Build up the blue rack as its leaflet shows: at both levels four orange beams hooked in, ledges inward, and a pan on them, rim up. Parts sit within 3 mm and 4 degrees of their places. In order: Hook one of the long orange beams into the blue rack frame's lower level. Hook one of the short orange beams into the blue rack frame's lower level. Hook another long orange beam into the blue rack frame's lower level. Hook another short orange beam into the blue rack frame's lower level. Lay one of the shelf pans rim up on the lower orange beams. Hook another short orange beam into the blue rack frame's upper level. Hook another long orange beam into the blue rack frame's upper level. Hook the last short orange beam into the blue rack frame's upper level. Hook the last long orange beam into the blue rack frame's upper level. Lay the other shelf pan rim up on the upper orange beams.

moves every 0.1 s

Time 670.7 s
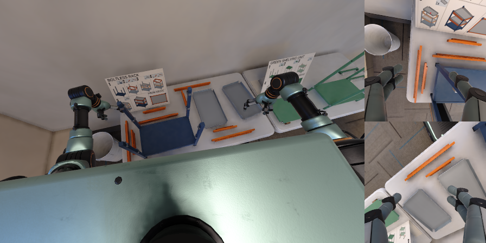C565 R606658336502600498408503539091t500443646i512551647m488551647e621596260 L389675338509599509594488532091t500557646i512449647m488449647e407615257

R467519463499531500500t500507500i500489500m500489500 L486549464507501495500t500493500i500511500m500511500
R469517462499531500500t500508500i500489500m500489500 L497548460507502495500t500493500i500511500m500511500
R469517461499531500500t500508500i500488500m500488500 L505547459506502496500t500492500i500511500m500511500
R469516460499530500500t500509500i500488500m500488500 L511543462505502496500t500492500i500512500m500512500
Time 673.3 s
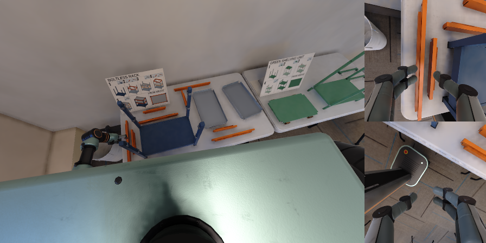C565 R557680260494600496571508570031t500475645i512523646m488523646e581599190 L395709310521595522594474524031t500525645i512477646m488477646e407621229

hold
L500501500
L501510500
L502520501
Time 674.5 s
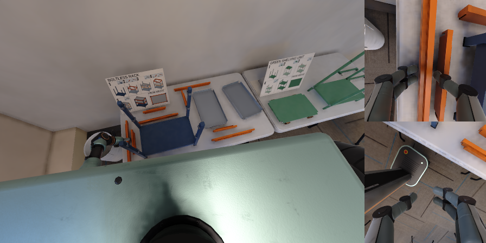C565 R557680260494600496571508570031t500475645i512523646m488523646e581599189 L395726310521595522594474524031t500525645i512476646m488476646e411622241

L501500500t500496500i500503500m500503500
Li500504500m500504500
L500501500t500496500
L500501500t500496500i500504500m500504500
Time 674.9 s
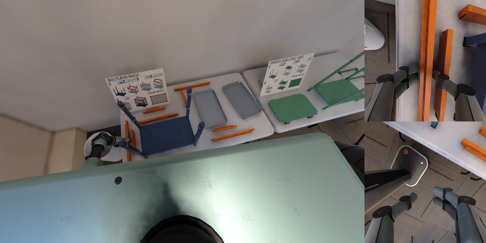C565 R557680260494600496571508570031t500475645i512523646m488523646e581599189 L395727310521595522594474524024t500521645i512480646m488480646e411622242

Lt500496500i500504500m500504500
Lt500496500i500504500m500499500
Lt500501500i500504500
Lt500495498i500503499m500503499
Lt500486494i500510496m500511497
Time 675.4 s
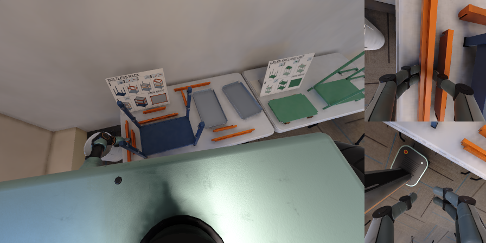C565 R557680260494600496571508570031t500475645i512523646m488523646e581599190 L395727310521595522594474524021t500519645i512483647m488481646e412622242

Lt500476489i500516493m500518494
L500497499t500476488i500518492m500519493
L501495499t500477489
L500491500i500519492
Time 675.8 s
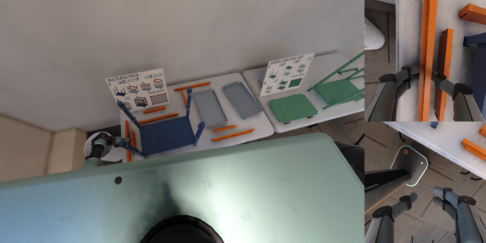C565 R557680260494600496571508570031t500475645i512523646m488523646e581599189 L396726309521595521594474524016t500515644i512483646m488482646e412622241

L500486501t500479490m500519492
L500481500
L500477498500501500500
L496478491500506500500
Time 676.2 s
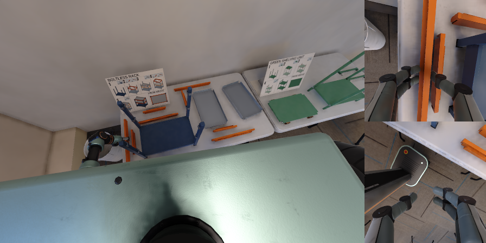C565 R557680260494600496571508570031t500475645i512523646m488523646e581599189 L395719310521595521594474523015t500515644i512483646m488483646e410622235

L491478483500512501500
L485476471500518501500
L479473461500522501500
L476472455501524501500
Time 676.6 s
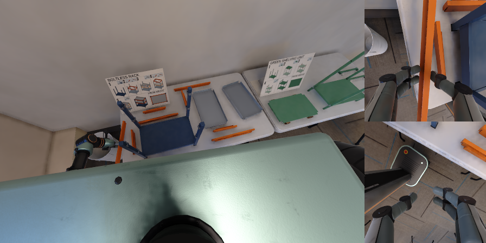C565 R557680260494600496571508570031t500475645i512523646m488523646e581599189 L389709298523596516597476499015t500515644i512483646m488483646e401617222

L475472453501525502500
L476474453501524502500
L475474452501524502500
L476477456501523503500
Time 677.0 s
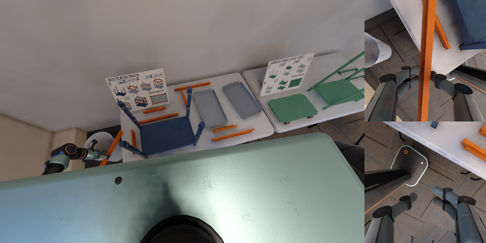C565 R557680261494600496571508570031t500475645i512523646m488523646e581599190 L378698277525597508591480464015t500515644i512483646m488483646e385601207

L478480460500521503500
L484485469500516502500
L488490479500512501500
L495495490499506501500
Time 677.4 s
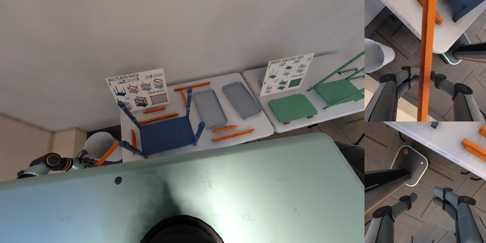C565 R557680261494600496571507570031t500475645i512523646m488523646e581599190 L370692263523597503579483441015t500515644i512483646m488483646e375585203

L499497497
hold
hold
B500500499
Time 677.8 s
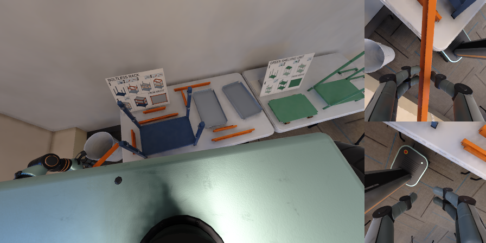C565 R557680261494600496571508570031t500475645i512523646m488523646e581599190 L370691262522597502578483440015t500515644i512483646m488483646e374584202

B498499492
B496496478
B493493462
R503500499 B490492449
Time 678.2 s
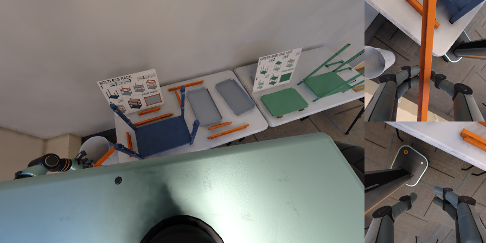C565 R558680260494600496571507570031t500475645i512523646m488523646e582599192 L370692262523597502578483440015t500515644i512483646m488483646e375584200

B487490439
B487489434
B486489431
B487490433
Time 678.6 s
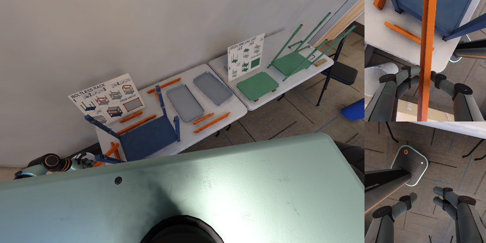C565 R557680260494600496571508570031t500475645i512523646m488523646e581599192 L370691262522597502578483440015t500515644i512483646m488483646e374584200

B488490439
B490492449
B492494460
Lt500480491i500520491m500519492 B496496475
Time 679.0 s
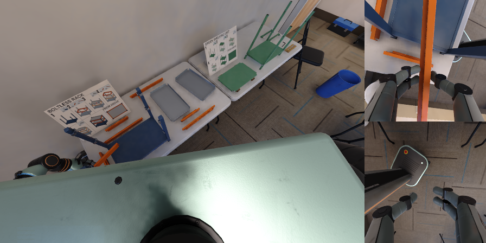C565 R557680260493600496571508570031t500475645i512523646m488523646e581599191 L369691262522598502578483440015t500515644i512483646m488483646e374584202

B498498490
hold
hold
hold
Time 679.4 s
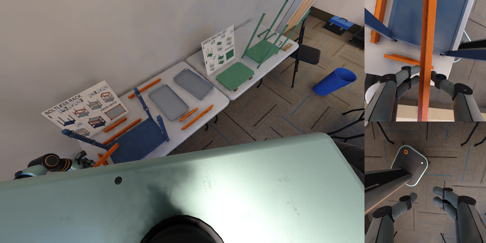C565 R557680260494600496571507570031t500475645i512523646m488523646e581599190 L370691262522597502578483440015t500516644i512484646m488483646e375584202

hold
hold
L510494509500500501500
L519489519501500502500
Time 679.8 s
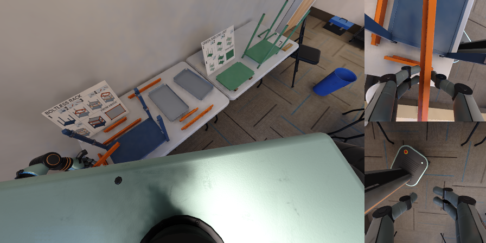C565 R557680260494600496571507570031t500475645i512523646m488523646e581599190 L372690265521598502579484440015t500516644i512484646m488483646e375584203

L529484528501501503500
L537481533501502504500
L543478535502504504500
L545475533502506503500
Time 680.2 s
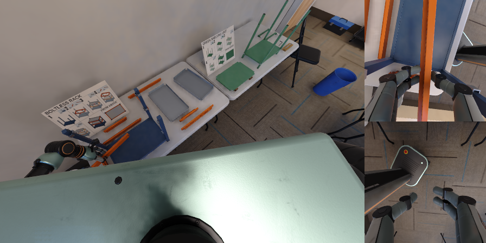C565 R557680260494600496571507570031t500475645i512523646m488523646e581599190 L388682279516599503576490436015t500516644i512484646m488483646e378591203

L547474530502508503500
L547475527503508503500
L550476526503508503500
L553478523503506503500
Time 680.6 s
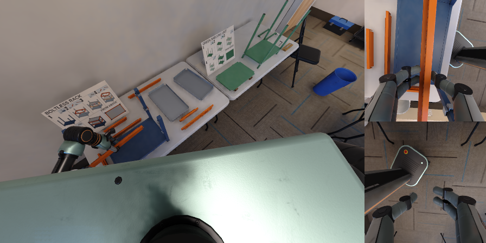C565 R557680260494600496571507570031t500475645i512523646m488523646e581599190 L409671291512599506569496428015t500516644i512484646m488483646e394609207

L550484517503503502500
L545489512503501501500
L534493507
L522496503501500500500
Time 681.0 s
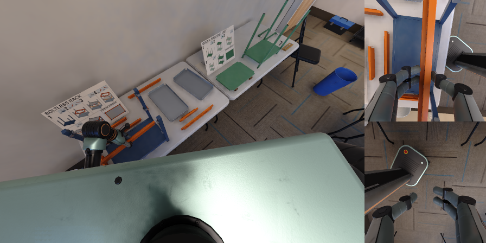C565 R557680260494600496571508570031t500475645i512523646m488523646e580599189 L425667295510599509568500427015t500516644i512484646m488483646e419623212

L511499501
hold
hold
hold
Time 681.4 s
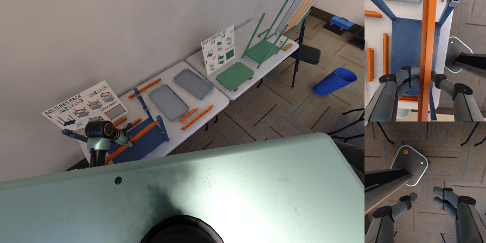C565 R557680260494600496571508570031t500475645i512523646m488523646e581599190 L427668295510599509568500427015t500516644i512484646m488483646e425625212

hold
hold
L503501495500499499500
L505505491500498499500
L507507489
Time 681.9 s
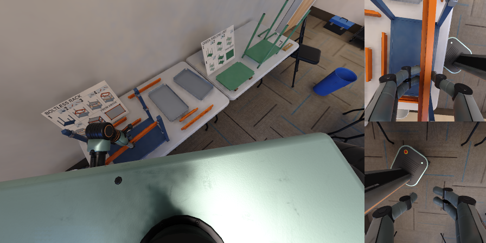C565 R557680260494600496571508570031t500475645i512523646m488523646e581599189 L428669294511599510569499428015t500516644i512484646m488483646e425624210

L509507488
L508505489
L506504489
L504503490
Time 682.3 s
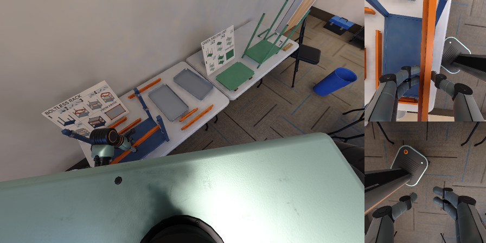C565 R557680260494600496571508570031t500475645i512523646m488523646e580599190 L431672289511599510569499428015t500516644i512484646m488483646e430623205

L502502492500501500500
L502502493500502500500
L503502494500503500500
L504502495500504500500
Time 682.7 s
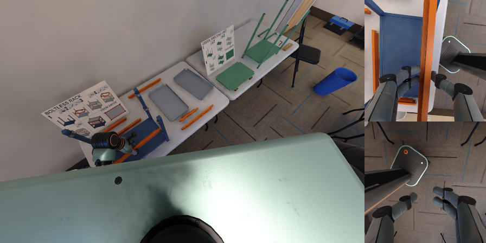C565 R557680260494600496571508570031t500475645i512523646m488523646e580599189 L433673286511599510567499426015t500516644i512484646m488483646e431623202

L504503496500504500500
L503504498
L502506499
L501508500
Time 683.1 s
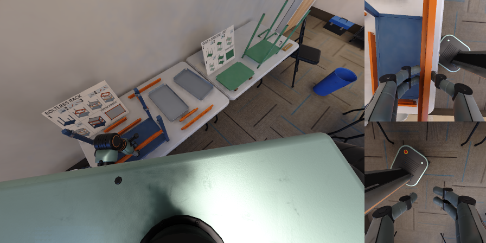C565 R557680260494600496571508570031t500475645i512523646m488523646e581599190 L434675285512599509565499424015t500516644i512484646m488483646e434623201

L500509501
L500509500
L500508500
L500504500
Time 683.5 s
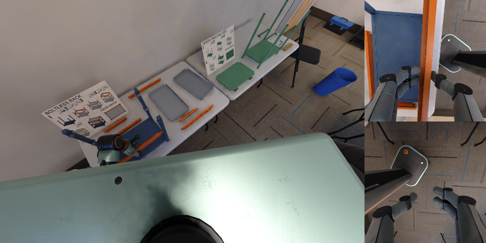C565 R557680260494600496571508570031t500475645i512523646m488523646e581599189 L434679285512599509564499424015t500516644i512484646m488483646e435623201

L500501500
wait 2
Lt500490496i500510496m500510496
L500500500t500499500i500501500m500501500
Lt500501500i500499500m500499500
L500498500t500503500i500497500m500497500
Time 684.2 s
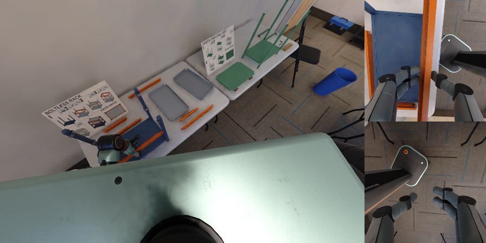C565 R557680260494600496571508570031t500475645i512523646m488523646e581599190 L434679285512599509565499424019t500518645i512482646m488482646e435623201

L500494500t500503500i500496500m500496500
L500490500t500509500i500492500m500492500
L500483500t500517500i500484500m500484500
L499477500500501500500
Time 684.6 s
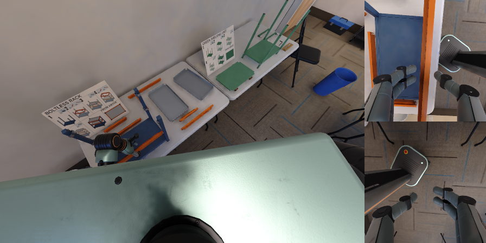C565 R557680260494600496571508570031t500475645i512523646m488523646e581599190 L434674285512599509564500424042t500530645i512471646m488471646e434623201

L493476502500507501500t500510500i500490500m500491500
L484477504499514501500
L470484505498520501500
L457490506499525502500m500499501
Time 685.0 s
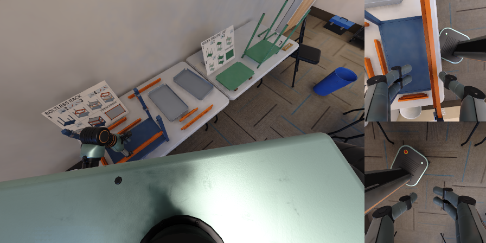C565 R557680260493600496571508570031t500475645i512523646m488523646e580599190 L424665287511599505545500410054t500536645i512465646m488465646e418621205

L448498505499527502500
L442505502499528502500
L442512496500527502500
L442518488501526502500
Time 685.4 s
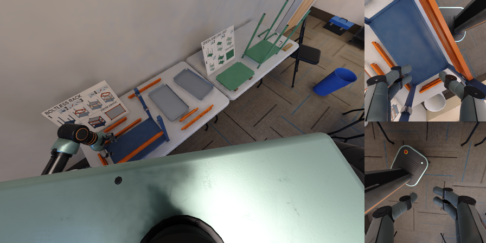C565 R557680260494600496571508570031t500475645i512523646m488523646e581599189 L400669286509600500504500400054t500536645i512465646m488464647e389605208

L446524481501524503500
L450528477502522503500
L455532475502521502500
L459535474501520502500
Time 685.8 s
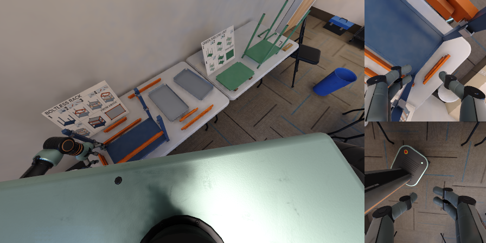C565 R557680260494600496571508570031t500475645i512523646m488523646e581599190 L378683276506600499471501404054t500536645i512465646m488465647e378591205

L463538477501522503500
L464541481502525503500
L470543488502527503500
L477542494501528503500
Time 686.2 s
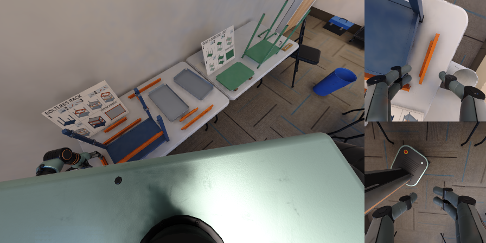C565 R557680260494600496571507570031t500475645i512523646m488523646e581599190 L363701269503600500438502422054t500536645i512465646m488465647e383598206

L486535498500524503500
L493525501500516503500
L498514501500509502500
hold
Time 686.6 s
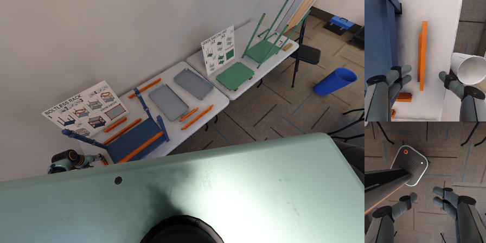C565 R557680260494600496571508570031t500475645i512523646m488523646e581599189 L360711269501600499423500437054t500536645i512465646m488465647e390607211

hold
hold
hold
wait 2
L501499501
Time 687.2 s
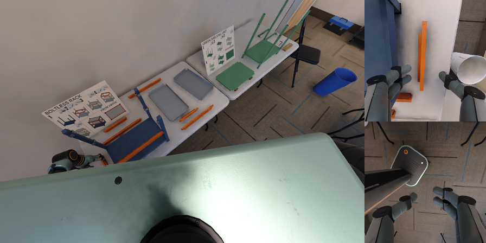C565 R557680260494600496571508570031t500475645i512523646m488523646e581599190 L360711269500600500423500437054t500536645i512465646m488465647e390607211

hold
hold
L500510500
L500521499
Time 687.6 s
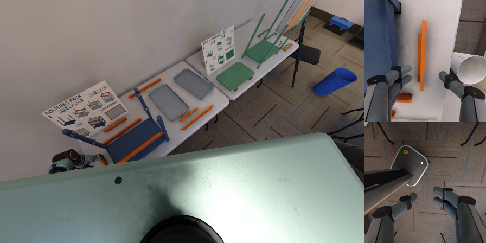C565 R557680260494600496571508570031t500475645i512523646m488523646e581599190 L360712269500600500423500437054t500536645i512465646m488465647e391609213

L501529499
L501531500
L501526500
L501518500
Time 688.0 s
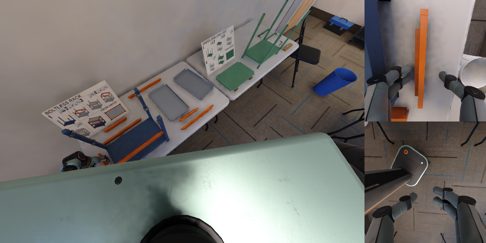C565 R557680260494600496571508570031t500475645i512523646m488523646e581599189 L360725269501600500423500437054t500536645i512465646m488465647e397615222

L501509500
L500502500501500501500
hold
L501499499
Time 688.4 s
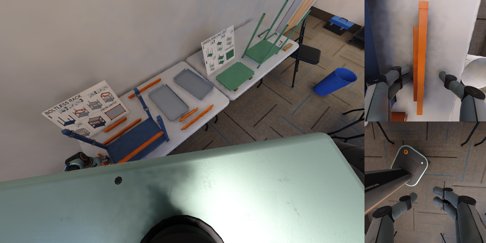C565 R557680260494600496571508570031t500475645i512523646m488523646e581599190 L360728269500600500423500437054t500536645i512465646m488465647e398616224

Lt500496501i500504501m500505500
L500500500
Lt500495500i500505500m500505499
Lt500495500i500505500m500506500
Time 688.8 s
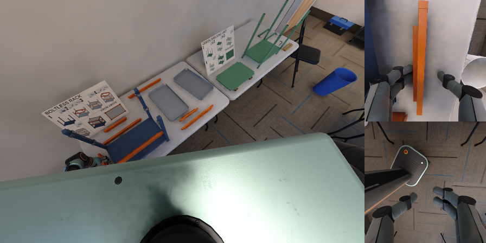C565 R557680260494600496571508570031t500475645i512523646m488523646e581599190 L360728269500600500423500437047t500532646i512468647m488469647e398616225

Lt500495500i500506500m500505500
Lt500495500i500505500m500505500
Lt500495500i500505500m500506500
Lt500495500i500506500m500506500
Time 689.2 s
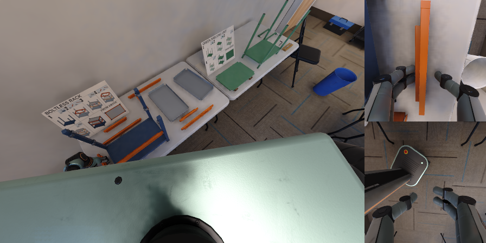C565 R557680260494600496571508570031t500475645i512523646m488523646e581599190 L360728269500600500423500437036t500526646i512474647m488474647e398616225

Lt500495500m500505500
Lt500495500i500505500m500506500
Lt500495500i500506500m500506500
L500499499t500495500i500506500m500506500
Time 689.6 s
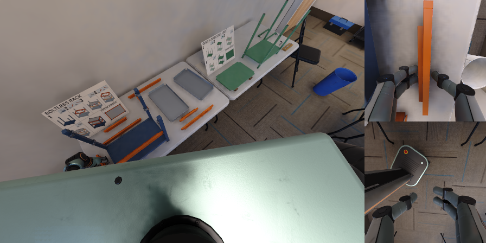C565 R557680260494600496571508570031t500475645i512523646m488523646e581599190 L360728269500600500423500437023t500520646i512479647m488480647e398616225

Lt500495500i500506500m500506500
Lt500495500i500503500m500506500
Lt500495498i500505498m500504498
Lt500486494i500512495m500511495
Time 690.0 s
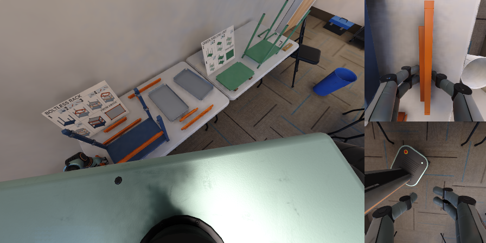C565 R557680260494600496571508570031t500475645i512523646m488523646e581599190 L360728269500600500423500437018t500518646i512482647m488484648e398616224

Lt500477489i500519492m500518492
Lt500475487i500520491m500519491
Lt500475487m500520491
hold
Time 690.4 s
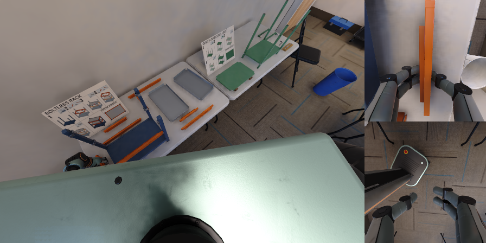C565 R557680260494600496571508570031t500475645i512523646m488523646e581599190 L360728269500600500423500437015t500516645i512484646m488485646e398616224

L501498500t500476488i500520492
L501495500
L501491500
L500487500
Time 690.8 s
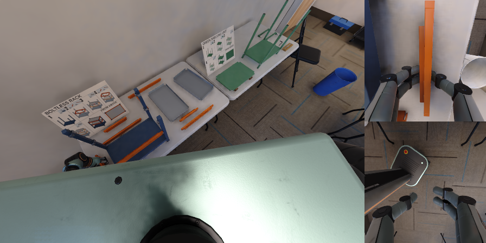C565 R557680260494600496571508570031t500475645i512523646m488523646e581599189 L360726269500600500423500437015t500516645i512484646m488485646e397615222

L500483500
L500477500
L498474496499494498500
L494471493498487495500
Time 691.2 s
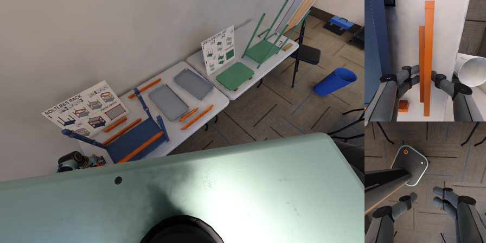C565 R557680260494600496571508570031t500475645i512523646m488523646e581599190 L359717268501600500425500434015t500516645i512484646m488485646e393611215

L494467493498480493500
L497462493497475492500
L504460497498472492500
L512461502498472494500
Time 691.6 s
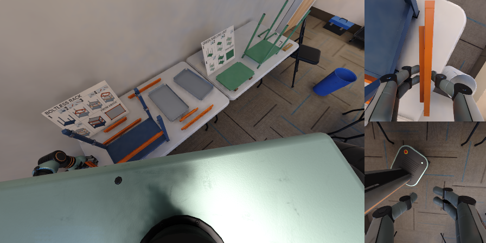C565 R557680260494600496571508570031t500475645i512523646m488523646e581599190 L359702266512599499453504412015t500516645i512484647m488485646e383599208

L519466506498475496500
L525471510499477497500
L531473514498478498500
L535473517497478498500
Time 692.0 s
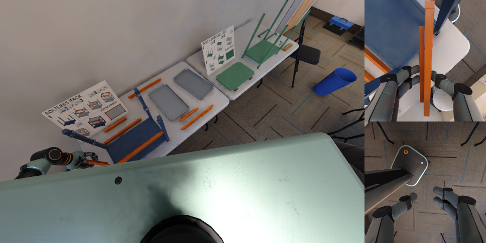C565 R557680260494600496571507570031t500475645i512523646m488523646e581599190 L369689270515599501487503401015t500516645i512484647m488485646e375587205

L539474520497479499500
L541476522497481500500
L545475524497482501500
L548474526496484501500
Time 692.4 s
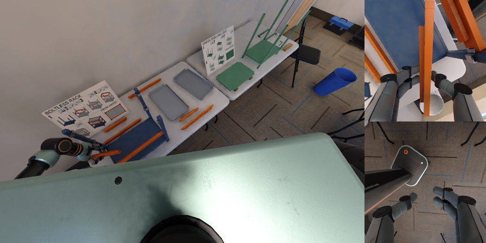C565 R557680260494600496571507570031t500475645i512523646m488523646e581599190 L387678279515599501517499401015t500516645i512484647m488485646e377590205

L548475527496487501500
L547476528496491502500
L536480522496499502500
L526484517497507502500
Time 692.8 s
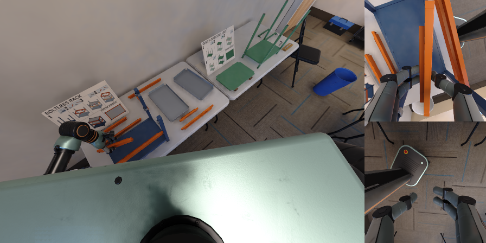C565 R557680260494600496571508570031t500475645i512523646m488523646e581599190 L405668290512599497529494404015t500516645i512484647m488485646e393610212

L512489509499515503500
L502493503500521503500
L493496498501526503500
L487499495502529503500
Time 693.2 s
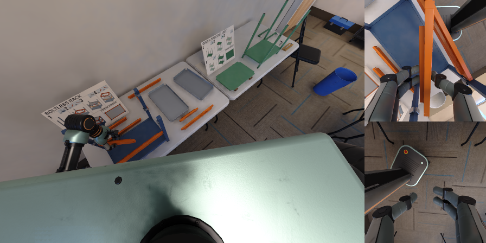C565 R557680260494600496571508570031t500475645i512523646m488523646e581599189 L406665292506600494500494400015t500516645i512484647m488485646e399615217

L483502493503530502500
L482503492503529501500
L481503492503528501500
L482503492503526501500
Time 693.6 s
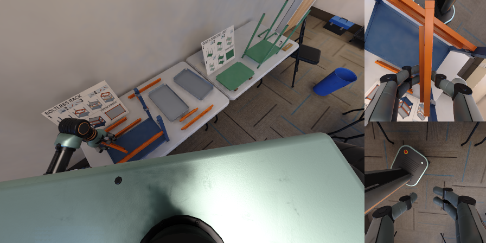C565 R557680260494600496571508570031t500475645i512523646m488523646e581599190 L399666289502600497457498410015t500516645i512484647m488485646e391608212

L484503492503524501500
L485503493503522500500
L488503495502517500500
L491502496502513500500
